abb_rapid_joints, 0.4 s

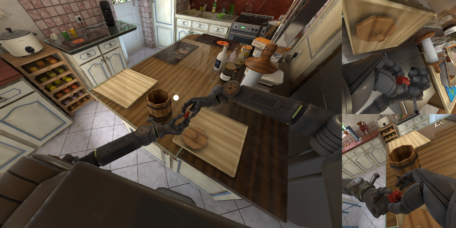R joints 83 27 -99 85 136 -48 13, 459 53 192, -73 43 -53, 63 72 -30, 40, tips 13 13 105, 20 66 105, 5 65 105, -8 34 54, -18 34 48. L joints -1 40 -34 118 138 -13 95, 446 61 182, 60 -50 63, -14 71 69, 16, tips 13 -25 104, 20 -53 105, 6 -54 106, -9 -35 48, -18 -34 43. Torso joints 868. Base. Head 18 52. Camera 125 24 611, 58 19 -79, 31 -95 0
T_ROB_R: MoveAbsJ [83.3,27.3,-98.6,84.8,135.5,-48.4,12.8], vmax, fine, tool0;
T_ROB_R: g_MoveTo 40.2;
T_ROB_R: Set_thumb [12.5,12.9,104.8];
T_ROB_R: Set_index [19.6,65.9,105.0];
T_ROB_R: Set_middle [5.2,65.4,105.3];
T_ROB_R: Set_ring [-8.2,33.9,53.5];
T_ROB_R: Set_little [-18.5,33.8,47.9];
T_ROB_L: MoveAbsJ [-0.9,40.5,-34.1,117.9,138.3,-13.3,95.1], vmax, fine, tool0;
T_ROB_L: g_MoveTo 15.8;
T_ROB_L: Set_thumb [12.8,-25.3,104.2];
T_ROB_L: Set_index [20.1,-53.1,105.3];
T_ROB_L: Set_middle [5.5,-54.2,105.5];
T_ROB_L: Set_ring [-8.7,-35.1,47.5];
T_ROB_L: Set_little [-18.1,-34.4,43.1];
Set_torso [867.9];
Set_base [0.0,0.0,0.0];
Set_head [17.9,52.1];

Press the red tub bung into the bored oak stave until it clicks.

T_ROB_R: MoveAbsJ [84.6,27.0,-98.4,81.3,138.1,-51.4,10.5], vmax, fine, tool0;
T_ROB_R: g_MoveTo 40.7;
T_ROB_R: Set_thumb [12.5,13.1,104.8];
T_ROB_R: Set_index [19.6,66.0,105.0];
T_ROB_R: Set_middle [5.2,65.5,105.2];
T_ROB_R: Set_ring [-8.2,33.4,54.8];
T_ROB_R: Set_little [-17.5,32.8,50.1];
T_ROB_L: MoveAbsJ [-1.0,40.4,-34.0,117.7,138.3,-13.5,95.0], vmax, fine, tool0;
T_ROB_L: g_MoveTo 0.9;
T_ROB_L: Set_thumb [13.8,-35.4,101.3];
T_ROB_L: Set_index [19.2,-48.1,103.8];
T_ROB_L: Set_middle [5.3,-48.0,103.2];
T_ROB_L: Set_ring [-8.8,-35.3,47.2];
T_ROB_L: Set_little [-17.7,-34.4,43.2];
Set_base [0.0,-0.2,0.0];
Set_head [17.8,52.0];
